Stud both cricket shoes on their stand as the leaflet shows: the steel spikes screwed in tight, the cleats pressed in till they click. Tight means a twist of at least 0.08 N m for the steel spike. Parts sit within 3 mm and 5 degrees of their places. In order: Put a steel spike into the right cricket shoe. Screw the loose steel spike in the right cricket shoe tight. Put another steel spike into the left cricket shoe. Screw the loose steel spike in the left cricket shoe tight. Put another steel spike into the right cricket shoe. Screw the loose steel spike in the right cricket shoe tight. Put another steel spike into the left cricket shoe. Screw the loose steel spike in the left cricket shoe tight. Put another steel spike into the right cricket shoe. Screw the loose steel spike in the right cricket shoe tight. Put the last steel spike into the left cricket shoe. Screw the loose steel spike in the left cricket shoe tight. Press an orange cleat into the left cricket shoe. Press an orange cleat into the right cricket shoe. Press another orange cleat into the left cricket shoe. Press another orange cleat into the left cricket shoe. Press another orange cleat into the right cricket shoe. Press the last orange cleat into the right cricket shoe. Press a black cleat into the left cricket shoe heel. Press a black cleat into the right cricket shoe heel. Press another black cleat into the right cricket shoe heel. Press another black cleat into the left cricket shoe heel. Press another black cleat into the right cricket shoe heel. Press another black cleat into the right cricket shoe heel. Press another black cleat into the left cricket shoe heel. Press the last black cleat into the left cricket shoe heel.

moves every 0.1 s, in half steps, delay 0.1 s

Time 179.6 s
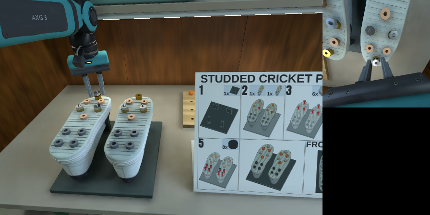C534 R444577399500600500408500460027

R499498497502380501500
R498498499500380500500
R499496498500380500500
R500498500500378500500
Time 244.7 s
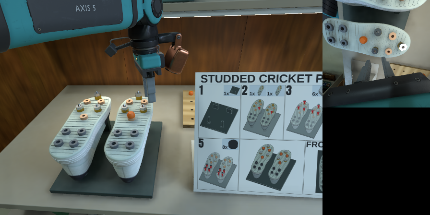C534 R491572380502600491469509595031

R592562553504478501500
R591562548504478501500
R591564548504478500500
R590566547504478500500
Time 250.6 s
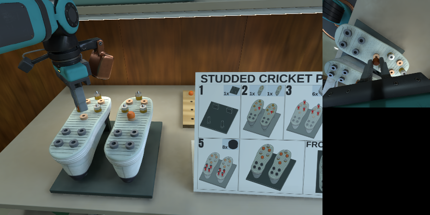C534 R442572371500600500436500577020

R500500497
hold
R500502497
R501508498
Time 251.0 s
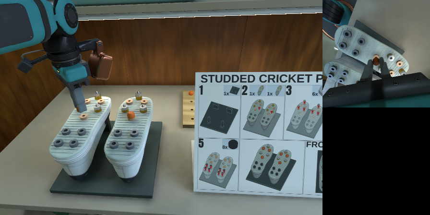C534 R442572371500600500436500577020

R501514498
R501516498501500498500
R501514498
R500510497
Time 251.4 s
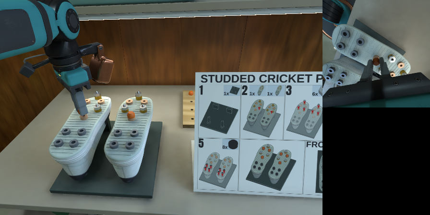C534 R442575371500600500436500577020

R500510497
R500510497
R501508498
hold
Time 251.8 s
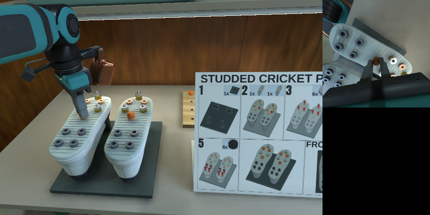C534 R442577371501600500436500577020

hold
R498508499
R498514499
R498518499
R498522499
hold
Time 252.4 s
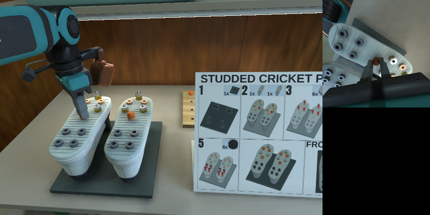C534 R442577371501600501436500577020

R500520497
R500512497
R500504497
R500498497499500502504
R500492497
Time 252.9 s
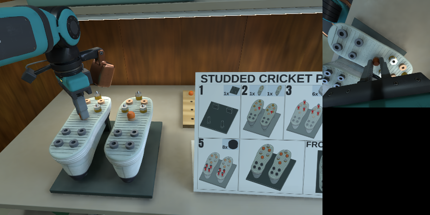C534 R442578371501600501436500577020

hold
hold
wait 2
R498490499500500500510
R498490499500500500506
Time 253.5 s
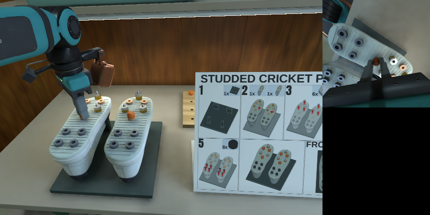C534 R442578371500600500436500577020

R500490497
R500494497
R501486498
R503478500
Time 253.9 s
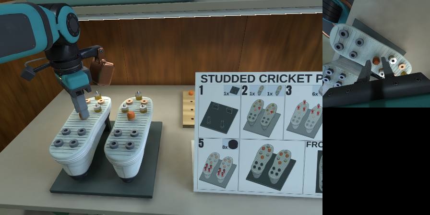C534 R442576371500600500436500577030

R513470503500500500510
R531468510500498500504
R557470522
R584476531500496500500
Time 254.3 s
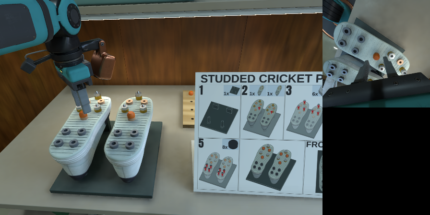C534 R444572372500600500436500577032

R605484540501494498500
R614494542501492498500
R618504542501494498500
R618512542503494497500
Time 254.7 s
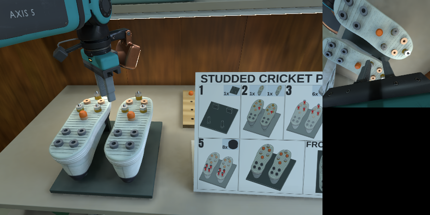C534 R462568379500600501433499574031

R618518540503494497500
R616526537503494497500
R614536534501494499500
R614542533501494499500
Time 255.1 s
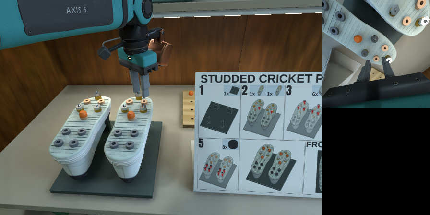C534 R485572387500600502430499572031

R612546532501492499500
R611548531503494497500
R610550531503494497500
R609550529503494497500
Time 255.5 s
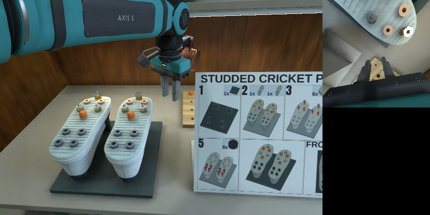C534 R506581394500600503427498568031

R609550530503494497500
R611550527503494497500
R612546529503494497500
R611542530502492499500
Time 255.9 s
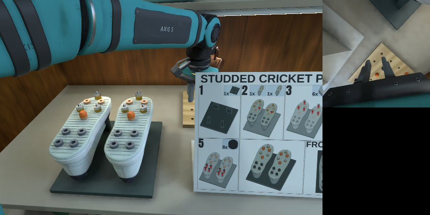C534 R527590400500600505425497566031

R612536536499492498500
R612530538497494497500
R611526542496494498500
R609524541496494498500
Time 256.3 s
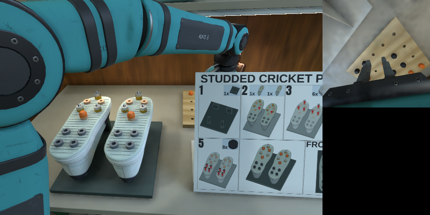C534 R549598406500600504422498562031

R602524540497494500500
R588520534497494500500
R565514524497496500500
R542508517
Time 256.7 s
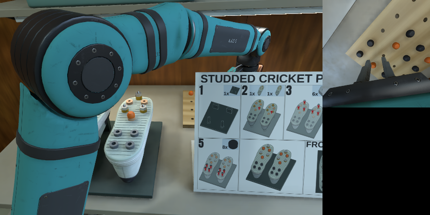C534 R569603414500600501419499559031

R520504508499498498500
hold
hold
hold
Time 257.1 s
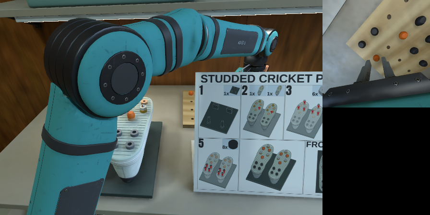C534 R575605417500600500418500558031

R499506498
R499516498
R499522498
R497520500
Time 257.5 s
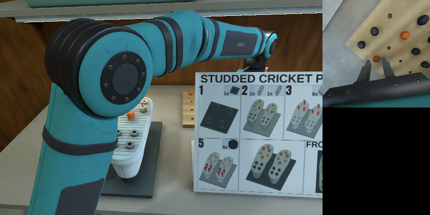C534 R575607417500600500418500558031

R499514498
R499510498
hold
R499500498
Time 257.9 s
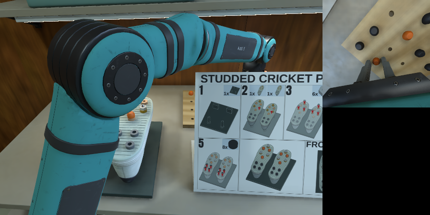C534 R575610417500600500418500558031

hold
R499498498500500500478
hold
hold
hold
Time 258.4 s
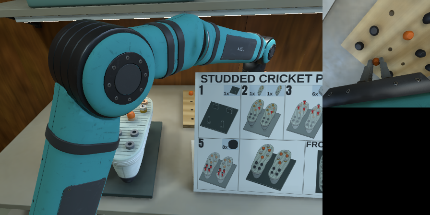C534 R575611417500600500418500558020

R498488497
R498476497
R499472498
R499480498
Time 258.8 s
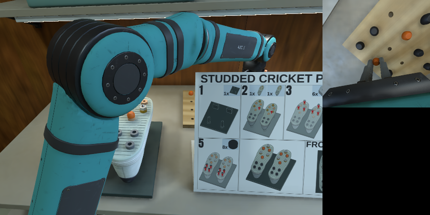C534 R575608417500600500418500558020

hold
hold
hold
R489492495
R476488490
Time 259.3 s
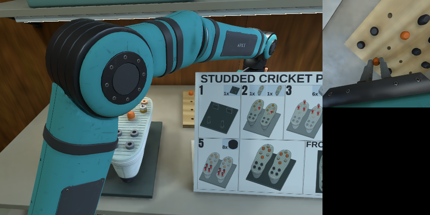C534 R575607417500600500418500558020

R453478482503502500500
R433474474
R411468468504502499500
R399466462504502499500
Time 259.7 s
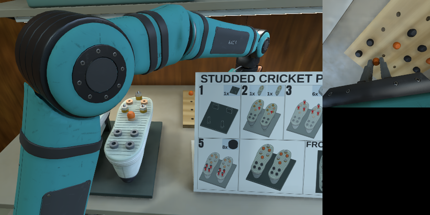C534 R565604414500600501419499558020

R391466458506502501500
R391466458506502501500
R390466461
R391462463503504500500
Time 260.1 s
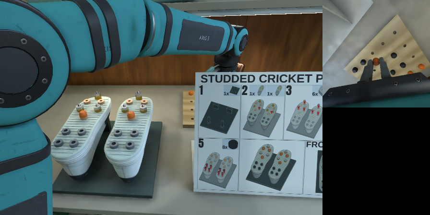C534 R545598406501600505420498559020

R392456465
R394450465498502501500
R395444467
R397442470497500502500
